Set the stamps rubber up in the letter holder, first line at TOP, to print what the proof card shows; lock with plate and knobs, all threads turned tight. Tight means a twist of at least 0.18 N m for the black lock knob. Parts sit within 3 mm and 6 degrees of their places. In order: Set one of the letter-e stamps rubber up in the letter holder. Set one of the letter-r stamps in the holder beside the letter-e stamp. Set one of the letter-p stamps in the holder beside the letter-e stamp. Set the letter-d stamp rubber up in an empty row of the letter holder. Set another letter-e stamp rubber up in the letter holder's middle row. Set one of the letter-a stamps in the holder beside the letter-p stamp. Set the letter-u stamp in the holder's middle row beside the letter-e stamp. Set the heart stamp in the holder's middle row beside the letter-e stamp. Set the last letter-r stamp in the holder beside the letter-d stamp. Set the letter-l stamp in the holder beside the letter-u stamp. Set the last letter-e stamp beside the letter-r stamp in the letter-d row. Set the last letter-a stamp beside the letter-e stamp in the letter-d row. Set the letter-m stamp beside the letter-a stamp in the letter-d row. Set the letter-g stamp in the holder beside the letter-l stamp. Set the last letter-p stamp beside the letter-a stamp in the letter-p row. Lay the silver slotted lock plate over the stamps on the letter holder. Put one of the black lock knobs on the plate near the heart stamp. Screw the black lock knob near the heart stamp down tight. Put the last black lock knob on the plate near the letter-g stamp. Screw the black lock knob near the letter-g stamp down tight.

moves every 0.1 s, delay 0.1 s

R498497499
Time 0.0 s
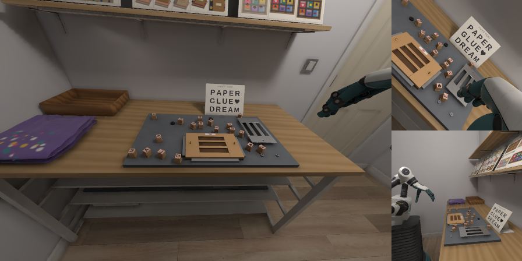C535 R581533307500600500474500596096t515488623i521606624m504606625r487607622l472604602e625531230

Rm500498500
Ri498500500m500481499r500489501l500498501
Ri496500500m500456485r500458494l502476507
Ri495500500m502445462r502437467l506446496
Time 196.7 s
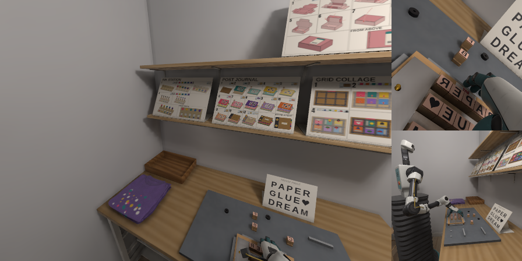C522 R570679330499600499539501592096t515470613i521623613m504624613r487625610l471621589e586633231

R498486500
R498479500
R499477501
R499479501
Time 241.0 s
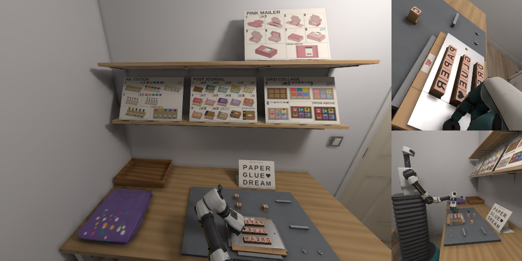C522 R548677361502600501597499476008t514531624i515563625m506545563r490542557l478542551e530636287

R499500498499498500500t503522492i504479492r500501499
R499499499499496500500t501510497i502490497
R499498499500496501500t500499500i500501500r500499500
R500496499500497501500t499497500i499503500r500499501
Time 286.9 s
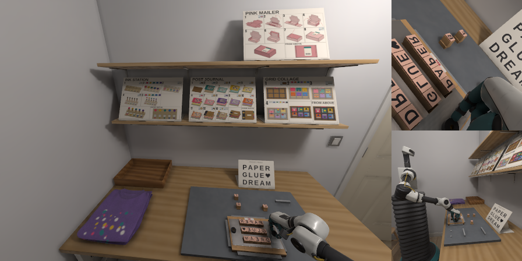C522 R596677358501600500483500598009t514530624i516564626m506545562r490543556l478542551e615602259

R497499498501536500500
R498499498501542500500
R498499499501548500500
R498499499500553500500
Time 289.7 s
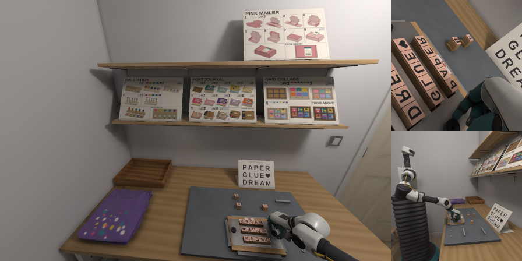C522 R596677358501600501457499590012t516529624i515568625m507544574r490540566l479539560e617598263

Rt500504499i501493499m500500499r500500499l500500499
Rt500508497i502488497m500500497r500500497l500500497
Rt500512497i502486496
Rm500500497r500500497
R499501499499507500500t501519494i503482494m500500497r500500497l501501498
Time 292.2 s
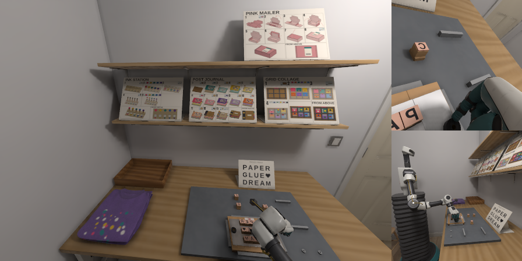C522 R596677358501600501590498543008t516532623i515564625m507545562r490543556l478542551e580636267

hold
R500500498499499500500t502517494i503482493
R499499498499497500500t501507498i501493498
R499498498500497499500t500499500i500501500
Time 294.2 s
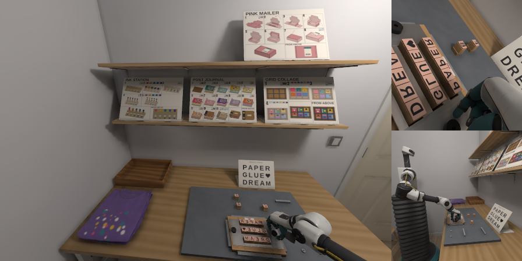C522 R596677358501600501451499587017t517525624i515570625m507543574r490541565l478540559e617598264

hold
Rt496499500
Rt497504500i500496500
R501501499t498504500
Rt499504500i500496500
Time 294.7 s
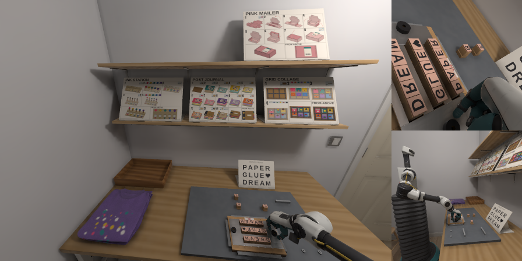C522 R596677358500600501450499587015t516525624i515568625m507543574r490541566l479539560e617598264

Rt499504500i500496500
R500501500t499504500i500496500
Rt499505500i500501500
Rt499505500
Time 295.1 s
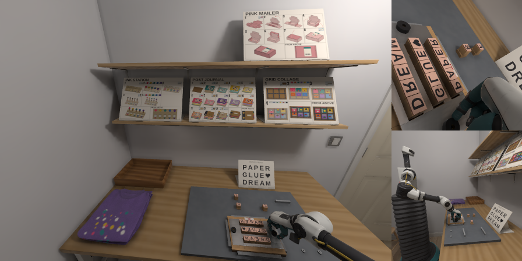C522 R596677358500600501450499587011t516528625i515565626m507543574r490541566l479539560e617597264

R500502500t499505500
R499503500t499506500
R499504500t499507499
Rt499509497i500493498r500500499
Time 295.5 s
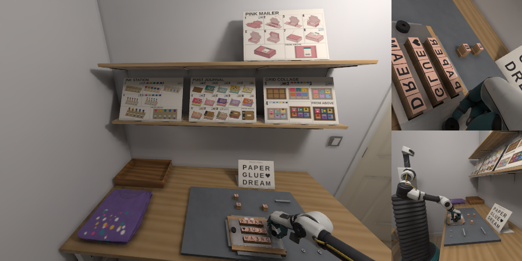C521 R596677359500600501450499587010t516530625i515567625m507543574r490541566l479539560e617598265

Rt501521492i503481494m500500498r500500497l500500498
Rt502532486i505470488m500500497
R499503500500502500500t503534485i506469487m500500497r500500497l501500497
R499503500500509500500t503533485m500500497r500500497
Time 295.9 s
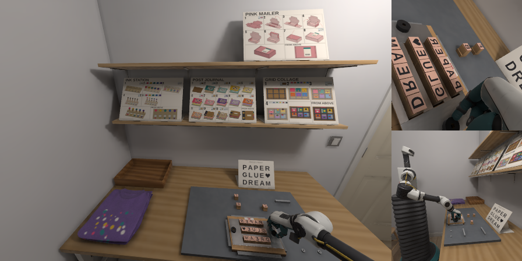C521 R597677359500600501450500587006t516533624i516564625m507543572r490540564l479539558e617598265

R499503500500516500500m500500497l501501497
R499503499501519500500m500500497r500500497
R499503500501519500500m500500497l500500498
R500503500501518500500t506533485m500500497r499500497l500500498
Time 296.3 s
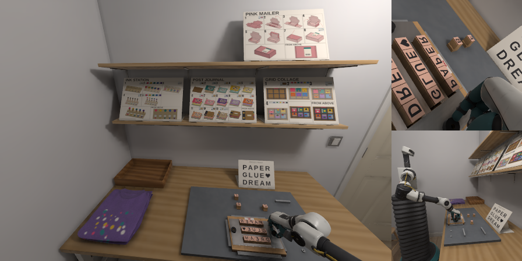C521 R596677358501600501470499595006t513533624i515564625m507543568r491540560l479540555e616601261

R500503500501518500500
R500503500500517500500t508533485m500500497r500501497l500501498
R500503500500516500500
R501503500500514500500
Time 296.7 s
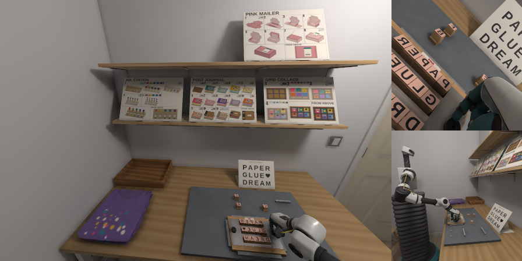C521 R596677358501600501493499600006t512533624i515564625m507543564r490541557l479540552e614607258

R501503500500513500500t510533485m500501499r499501499l500501499
R501503500500513500500
R500503500500513500500
R500503500500513499500i506471487m500501499r500502499
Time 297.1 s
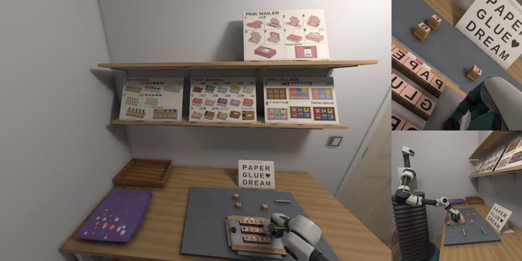C521 R597677358501600501511499599006t515533624i515564625m507544563r490542556l478541551e611611257

R500503500501513499500
R500503500501513500500
R500503500500513500500
R501503500500514500500
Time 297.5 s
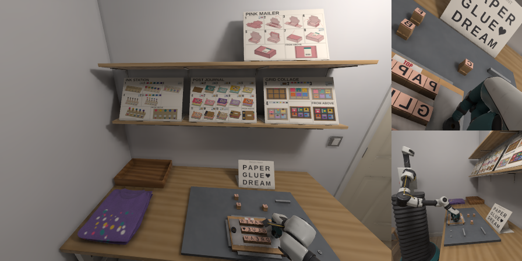C521 R596677358501600501528499596007t513533624i515564625m507545562r490543556l478541551e607617256

R500503500500514500500
R500503500500513500500
R500503500500513499500
R500503500501513499500
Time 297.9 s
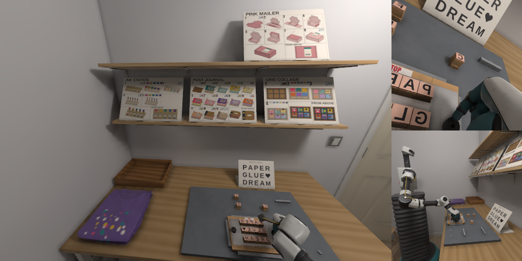C521 R596677358501600500544499590007t516533624i515564625m507545562r490543556l478541551e601622257

R500503500501513500500
R500503500500513500500
R500503500500513499500
R500503500500513499500
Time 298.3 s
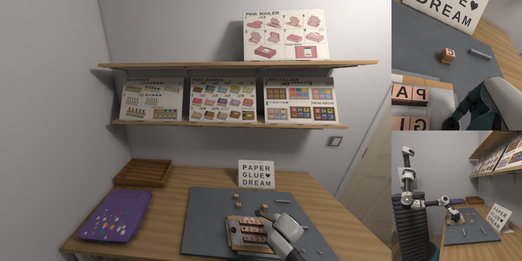C521 R596677358501600501559499581007t516533624i515564625m507545562r490543556l478541551e596627258

R500503499500513499500
R500503499500513499500
R500503500500514500500
R500503500500514500500
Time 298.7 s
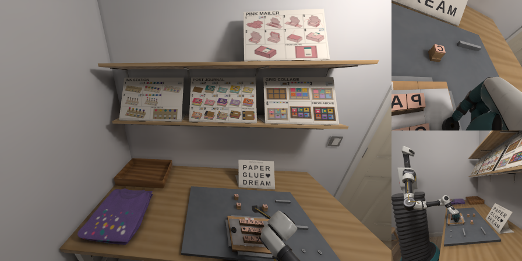C522 R596677358501600501572499569007t516533624i515564625m507545562r490543556l478541551e591631261

R500503499500513499500
R500503499500513499500
R500503499500513499500
R500503499500513499500
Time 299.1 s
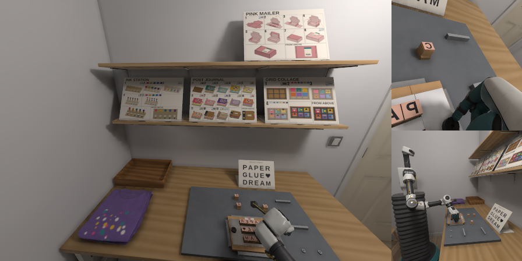C521 R596677358501600500583499556007t516533624i515564625m507545562r490543556l478541551e585634264

R501503499500512499500
R500503499500508499500
hold
hold
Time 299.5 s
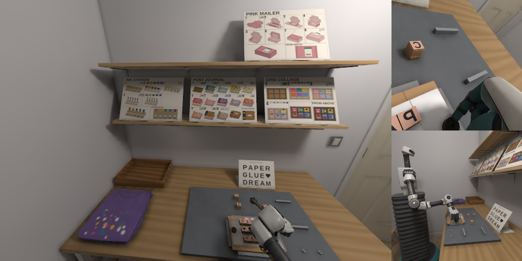C522 R597677358501600501589499545007t515533624i515564625m507545562r490543556l478541551e582635266

R501501499500500499500t505524491i504479492
R502499499500498499500t501507498i501494498
R502498499500497499500t500499500i500501500
R501497500t499497500i500504500
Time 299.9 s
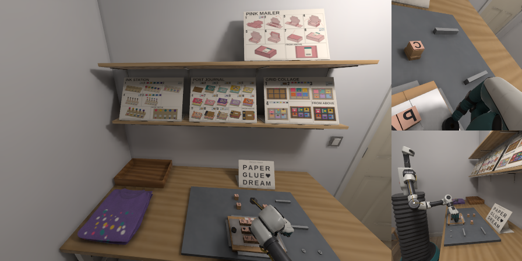C522 R597677358501600500588499547008t517532624i516564625m507545562r490543556l478541551e583635265

R500496499t499495499i500506500m500500501
R499495499501496499500t498493499i499507500m500499505r500499502l500499504
R500496500500477500500i499502500m500499506r500498506l500499503
R500498500499458500500t499497500m499500506r500498504l501498506
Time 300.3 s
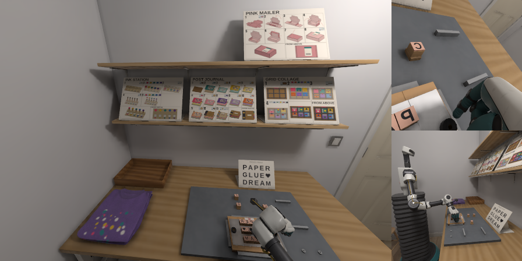C522 R597676358502600501584498554018t516525624i515571625m507544565r490543557l478541553e588632262

R500498499500449500500m499500506r500498506l501499504
R499498499500448500500i501499501m500500502r500499505l501499504
R498498500500452501500m500500502l500500502
R498499500500456501500t500501500m500500502l500500502
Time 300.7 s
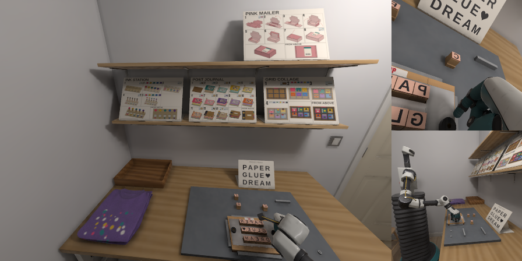C522 R597676358502600500535499594019t515523624i515571625m506544571r490540563l479539558e606617256

R498499501500461501500r500500501
R499500501500468501500m500500502r500500501
R500501501500473500500m500500502
R500501500500475500500
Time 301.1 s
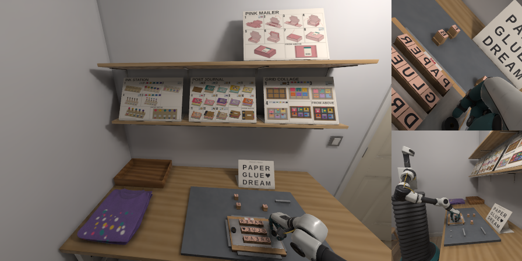C522 R597677358501600501473500596018t515524624i515570626m506544573r490540566l478539560e616599261

R499501499500478500500
R499501499500488500500
R498501499499496500500
Ri500501500
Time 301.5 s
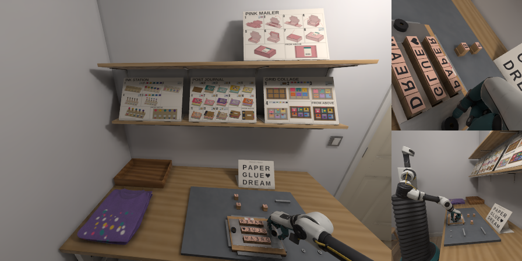C522 R597677358501600502450499587018t515524624i515569626m506544574r490540566l478539560e617597264

Ri499501500
Rt500504501i500495500
R498501499
R497501499t500504500i500494500
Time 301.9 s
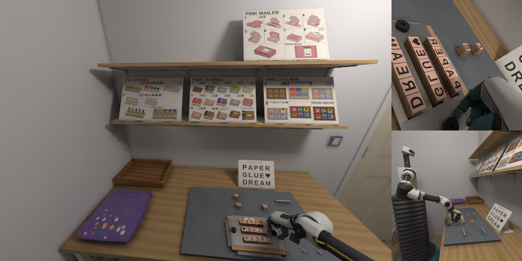C522 R597677358501600501450499586017t515524625i515568626m506544574r490540566l478539560e617597264

Rt500507500
Rt501508499i500499499
hold
R498502499t500507499
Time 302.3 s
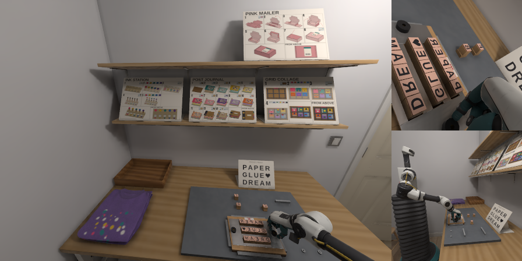C522 R596677358501600501450500586011t514528625i515566625m506544574r490540566l478539560e617598264

R498503500
Rt501503500i500501500
Rt502510497i501492498m500500499r500500499l500500499
R499504500t503522492i503479493m500500497r500500497l501500497
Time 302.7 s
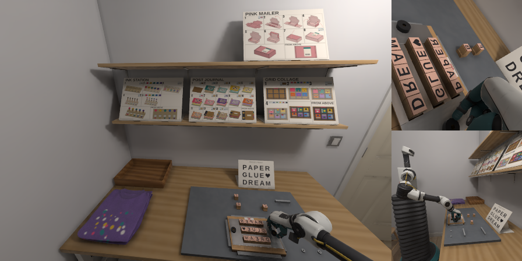C521 R596677359501600501450500586010t514530625i515566625m506544574r490540566l478539560e616598265

Rt505533485i506469487
Rt504533485m500500497r500500497
R498503499500503501500t504532486m500500497r500500497l501500497
R498503499500510501500m500500497
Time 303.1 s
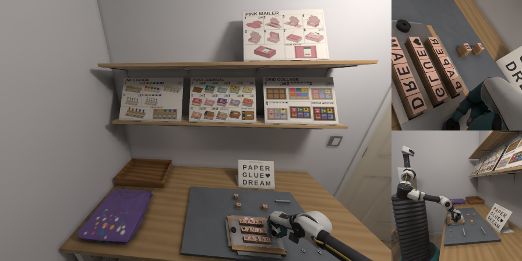C521 R596677359501600501450500587007t514532624i515564625m506544571r490540562l479539557e616598264

R499503500500516500500m500500497r500500497
R499503499500519500500m500500497r500500497l500500498
R499503499501519500500
R499503500501518500500t509532486m500500497r500501498l500501498
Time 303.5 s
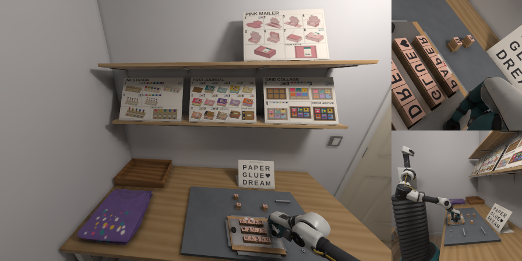C521 R596677358500600501470499596006t510533623i515564625m507544567r490540559l479539554e616601260

R500502500500518500500
R500502500500517500500t512532486m500500497r500501498l500501499
R500502500500515500500
R500502500500514499500
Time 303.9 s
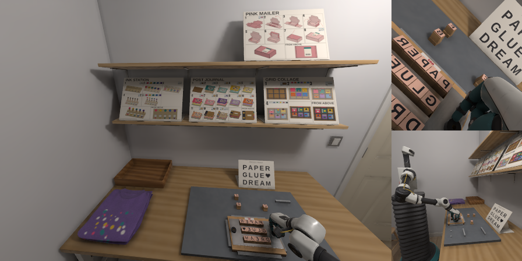C522 R596677358500600501494499600006t509533623i515563625m507544564r491541557l479540552e613607258

R500502500500513499500t513532486m500501499r499501499l500501499
R500503499500513500500
R500503499500513500500
R500502499500513500500
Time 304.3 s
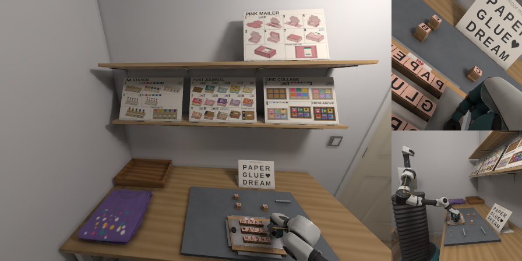C522 R596677358501600501511499599007t510533623i515564625m507545563r490542556l478541551e610612256

R500503499500513500500
R500503499500514500500
R500502499500514500500
R500503499500513500500
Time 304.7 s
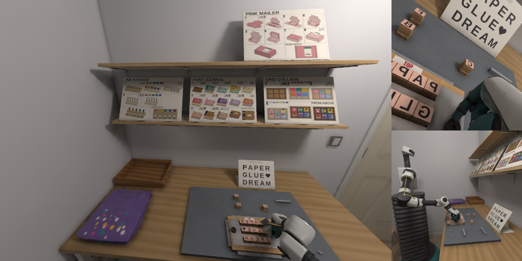C522 R596677358501600501529499596007t510533623i515564625m507545563r490542556l478541551e606618256

R500502499500513499500t514532486r500501500
R500502498500513499500
R500503499500513500500
R500503499500510500500
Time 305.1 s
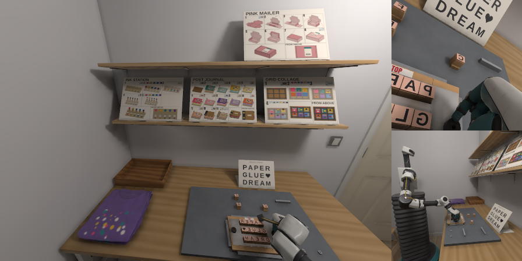C522 R596677358501600501544499590007t511533624i515564625m507545563r490542556l478541551e601623257

R500503498500507500500
R500503498500506500500
R500503499500505499500
R500503499500505499500
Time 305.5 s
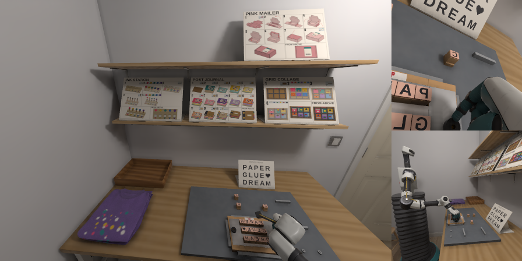C522 R596677358501600501552499586007t512533624i515564625m507545563r490542556l478541551e599625257

R500503498500507500500
R500503498500510500500
R500503499500511500500
R500503498500509500500t513532485
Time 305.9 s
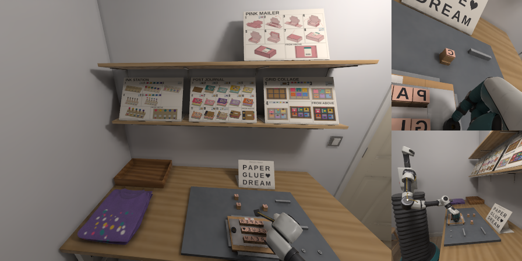C522 R596677358501600501559499580007t512533624i515564625m507545563r490542556l478541551e596627258

R500503498500507499500
R500503498500506499500
R499503499500506500500
R499503499500506500500
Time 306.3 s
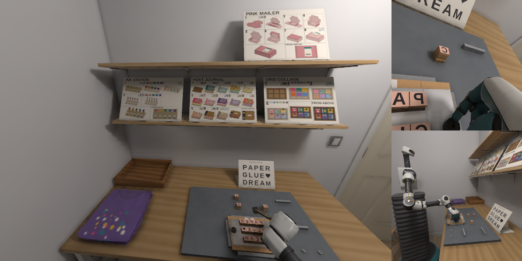C522 R596677358501600501565499576007t513533624i515564625m507545563r490542556l478541551e593629259

R500502499500506500500
R500502499500509499500
R499503499500511499500
R499503499500510500500
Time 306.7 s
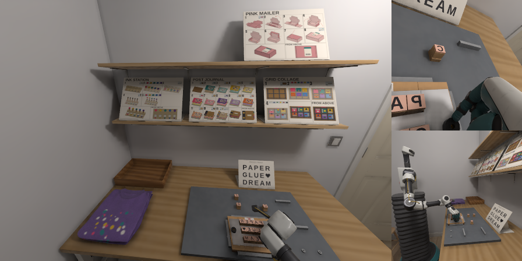C522 R596677358501600500572499569007t514533624i515564625m507545563r490542556l478541551e590631261

R499503499500507500500
R499502498500506499500
R500502498500506499500
R500503499500506500500
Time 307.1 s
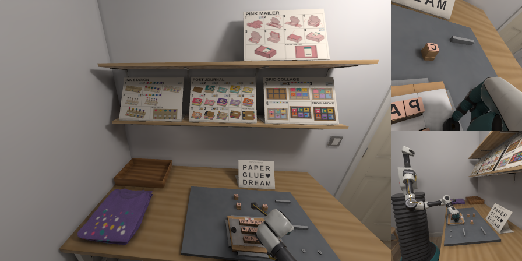C522 R596677358501600501577499564007t514533624i515564625m507545563r490542556l478541551e588632262

R499503499500507500500
R499502499500509500500
R499502499500511499500
R499502498500510499500
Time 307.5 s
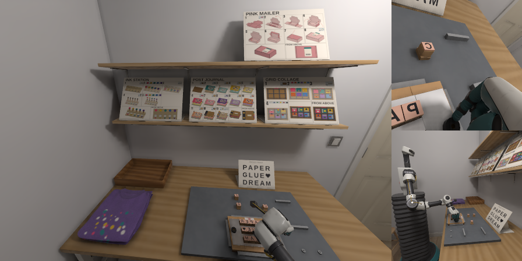C522 R596677358501600500583499556007t514533624i515564625m507545563r490542556l478541551e584634264

R499502498500507500500
R500503499500506500500t512531486
R500502498500506500500
R499502498500506499500
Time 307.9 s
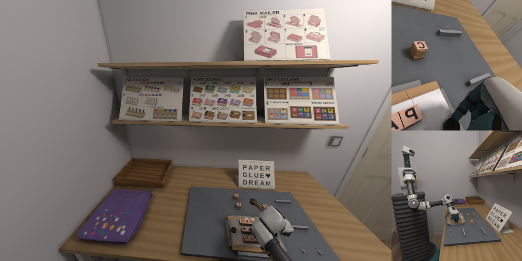C522 R596677358501600501587499549007t514533624i515564625m507545563r490542556l478541551e583635265

R499503499500505499500
hold
hold
R499502499500505500500
